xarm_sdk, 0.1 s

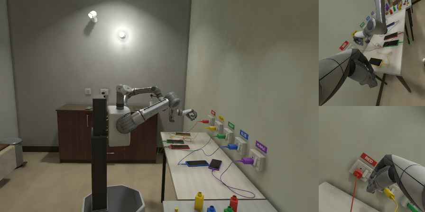R 769 82 186, 69 -15 -71, 70 -14 70, 0, tips 18 42 122, 19 60 123, 7 47 80, -11 43 71. L 539 369 204, 4 -8 -100, -50 86 -9, 0, tips 18 -40 122, 19 -62 124, 7 -47 80, -11 -44 72. Base. Camera -117 -1738 690, 27 94 -19, 96 -27 4
right.set_servo_cartesian([769.1, 82.0, 186.2, 135.4, 0.2, 78.1])
right.set_gripper_position(0)
right.move_thumb(18.2, 41.5, 121.9)
right.move_index(19.1, 60.3, 123.1)
right.move_middle(6.8, 46.9, 79.9)
right.move_ring(-10.6, 43.3, 70.9)
left.set_servo_cartesian([539.4, 369.0, 204.2, -174.9, 0.0, -149.9])
left.set_gripper_position(0)
left.move_thumb(18.0, -40.4, 122.4)
left.move_index(19.0, -61.5, 124.1)
left.move_middle(6.8, -46.9, 80.3)
left.move_ring(-10.8, -43.6, 71.6)
base.move(0.0, 0.0, 0.0)

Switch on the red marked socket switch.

right.set_servo_cartesian([825.2, 65.2, 192.6, 135.0, -0.1, 78.7])
right.move_thumb(17.9, 40.5, 122.2)
right.move_index(18.9, 60.8, 123.3)
right.move_middle(6.7, 47.0, 80.4)
right.move_ring(-10.5, 43.3, 71.1)
left.set_servo_cartesian([539.4, 368.9, 204.2, -175.0, -0.1, -149.9])
left.set_gripper_position(1)
left.move_thumb(18.5, -40.4, 122.5)
left.move_index(18.9, -61.0, 123.9)
left.move_middle(6.7, -47.1, 80.8)
left.move_ring(-10.8, -43.6, 71.8)
